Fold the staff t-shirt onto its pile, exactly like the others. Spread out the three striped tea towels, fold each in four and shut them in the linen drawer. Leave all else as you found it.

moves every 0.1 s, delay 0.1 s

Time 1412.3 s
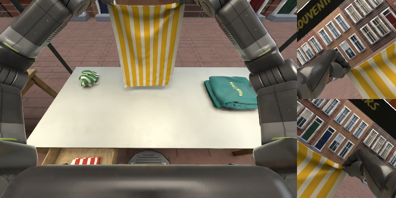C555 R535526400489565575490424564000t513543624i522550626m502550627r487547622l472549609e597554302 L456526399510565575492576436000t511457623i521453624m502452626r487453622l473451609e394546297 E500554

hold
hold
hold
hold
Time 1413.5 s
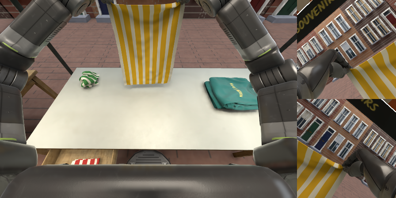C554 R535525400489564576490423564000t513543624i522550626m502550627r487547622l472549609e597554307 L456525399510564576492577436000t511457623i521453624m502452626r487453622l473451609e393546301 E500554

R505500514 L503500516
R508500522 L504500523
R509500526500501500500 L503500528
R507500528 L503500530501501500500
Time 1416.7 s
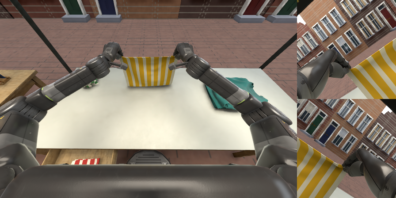C554 R538584386490572569490430571000t513543624i522550626m502550627r487547622l472549609e607587288 L457584386510571569490570429000t511457623i521453624m502452627r487453622l473451609e387579289 E500554

R500523478498500500500 L500523478498500500500
R500523478498500500500 L500523478498500500500
R500522478498500499500 L500523478498500500500
R500522478498500499500 L500523478498500501500
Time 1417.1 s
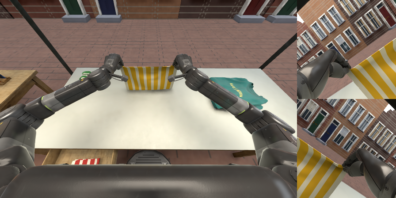C554 R538594377491573567490432573000t513543624i522550626m502550627r487547622l472549609e609592282 L457594377510573567490568428000t511457623i521453625m502452627r487453622l473451609e384583283 E500554

R500523479498500500500 L500523479498500500500
R500524479498500500500 L500523479498500500500
R500523479498500500500t506530485e506507486 L500523479498500500500e495506488
R500524479e506506486 L500524478498500501500
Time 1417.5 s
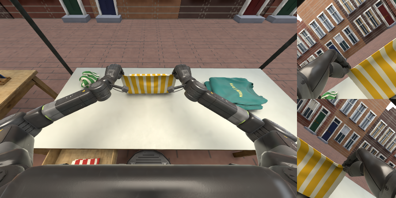C554 R538603370491575565490434574000t513543624i522550626m502550627r487547622l472549609e610595277 L457603370510575566490566426000t511457623i521453625m502451627r487453622l473451609e383587279 E500554

R500524479498500499500e504507485 L500524479498500501500
R500524479498500499500e503508484 L500524480498500500500
R500524480498500500500 L500524480498500500500
R500525481498500500500 L500525480497500500500
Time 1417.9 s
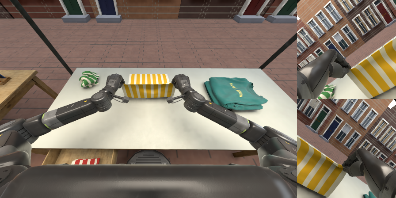C554 R538615360491577563490436576000t513543624i522550626m502550627r487547622l472549609e613599269 L457615361509577564489564424000t511457623i521453625m502451627r487453622l473451609e381590272 E500554

R500525481498500500500 L500525480
R500525481498500499500 L500525481498500501500
R500525481 L500526482498500501500
R500525482498500500500 L499525483498500500500
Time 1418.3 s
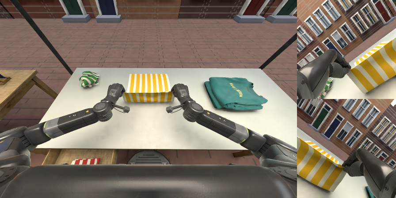C554 R538624353492579561489438578000t513543624i522551626m502550627r487547622l472549609e613601264 L457624354509579561489562422000t511457623i521453625m502451627r487453622l473451609e380593268 E500554

R500526482498500500500e501505487 L500526482498500500500e499506490
R500526483498500499500e500505488 L500526482498500501500
R500526484e499506488 L500526483498500501500
R499522486498500500500 L500521487
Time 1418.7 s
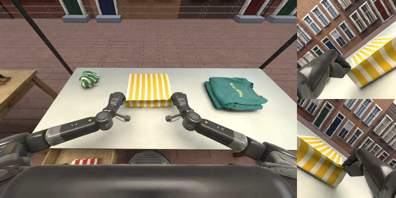C554 R538635346492580559489440579000t513543624i522551626m502550627r487547622l472549609e613604258 L457635346508580559488560421000t511457623i521453625m502451627r487453622l473451609e380596264 E500554

R500515490 L500515491499500500500
R500507495 L500508495
hold
R500500501
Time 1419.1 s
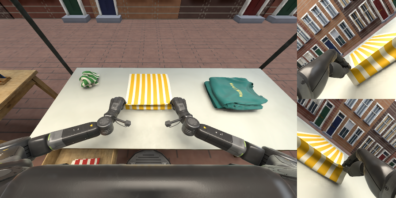C554 R538641342492581558489441580000t513543624i522551626m502550627r487547622l472549609e613606255 L457641343508581558488559420000t511457623i521453625m502451627r487453622l473451609e381598261 E500554

hold
hold
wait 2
R500500501 L499500502
R500500502
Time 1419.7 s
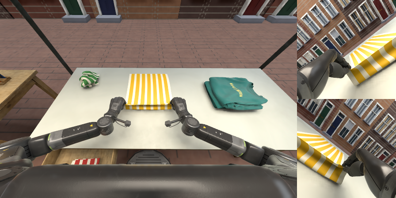C554 R538641343492581558489441580000t513543624i522551626m502550627r487547622l472549609e613606255 L457641343508581558488559420000t511457623i521453625m502451627r487453622l473451609e381598261 E500554

hold
hold
hold
B498500500
B489500500
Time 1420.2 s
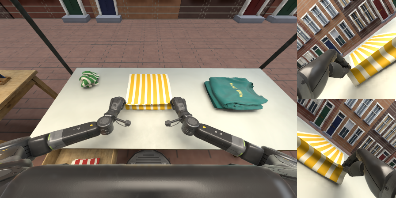C554 R538641343492581558489441580000t513543624i522551626m502550627r487547622l472549609e612606255 L457641343508581558488559420000t511457623i521453625m502451627r487453622l473451609e381598261 E500554

B476500500
B463500499
B453500499
B447500499
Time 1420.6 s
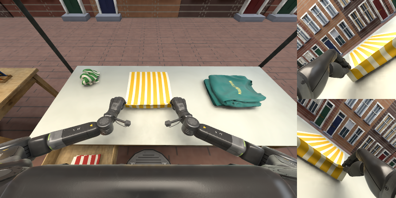C554 R538641342492581558489442580000t513543624i522551626m502550627r487547622l472549609e613606252 L457641342508581558488559420000t511457623i521453625m502451627r487453622l473451609e381598258 E500554

B445500500
B448501499
B455501499
B463500499
